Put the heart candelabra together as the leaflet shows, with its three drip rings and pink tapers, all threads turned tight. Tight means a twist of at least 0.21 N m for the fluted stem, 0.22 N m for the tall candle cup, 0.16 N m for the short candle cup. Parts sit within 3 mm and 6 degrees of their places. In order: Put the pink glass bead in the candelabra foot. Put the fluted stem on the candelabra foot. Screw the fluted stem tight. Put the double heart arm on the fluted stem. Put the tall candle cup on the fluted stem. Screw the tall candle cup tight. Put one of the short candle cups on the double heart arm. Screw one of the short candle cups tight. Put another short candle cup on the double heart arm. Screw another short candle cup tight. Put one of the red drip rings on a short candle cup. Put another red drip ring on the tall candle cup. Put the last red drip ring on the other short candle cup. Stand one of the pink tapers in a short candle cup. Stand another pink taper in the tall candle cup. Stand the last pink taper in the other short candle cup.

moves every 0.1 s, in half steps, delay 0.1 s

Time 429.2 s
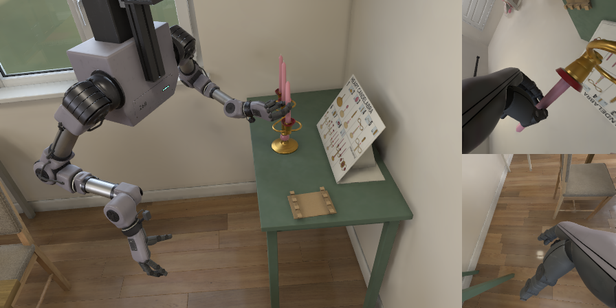C538 R420740429558576530482548414096t515488623i526605624m505606625r484606622l460602603e328681482 L535683552595473518481498598013t516469624i521441625m505441625r488457556l472460550e435678628

hold
hold
L501502502t502483495i499510497m500507497
Lt501493498i500504499m500503499
L500502500t500501500i500499500m500499500
hold
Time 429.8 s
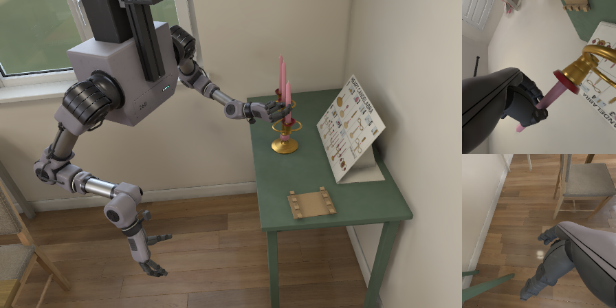C538 R420740429558576530482548414096t515488623i526605624m505606625r484606622l460602603e328681482 L536684552595473518481498598015t515470624i522441626m505441625r488457556l472460550e435679628

hold
Lt501500500i500499500m500499500
Lt500502500i500498500m500498500
Lt500506500i501492500m500492500r500501502l500501502
Lt500507500i501491500m500491500r500501505l501502505
Lt500504500r500503506l501503506
Lt500501500r500502506l500502505
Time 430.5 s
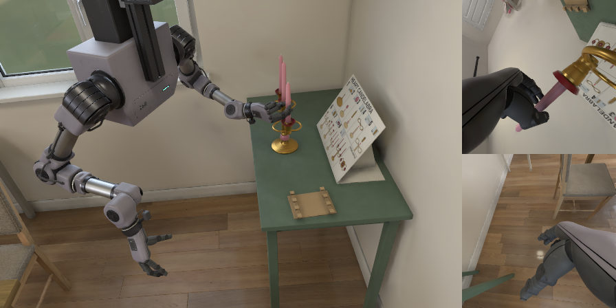C538 R420740429558576530482548414096t515488623i526605624m505606625r484606622l460602603e328681482 L535684552595473518481498598029t515476624i522433626m505433625r488458558l473461553e435679627

Lr500501505l500500504
hold
Ll500500502
Lr500500501
L497500499
hold
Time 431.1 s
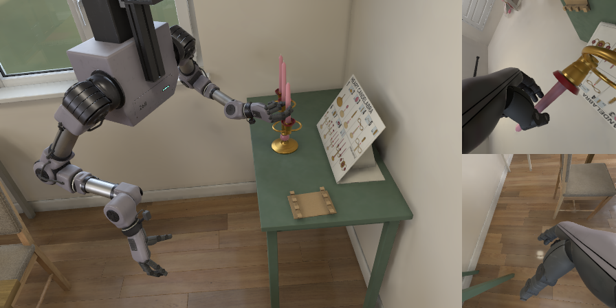C538 R420740429558576530482548414096t515488623i526605624m505606625r484606622l460602603e328681482 L535684552595473518481498598033t515477624i523429626m505430625r489460565l473463559e435679627

L486500497
L471500495
L450500493
L432502492
L421504492
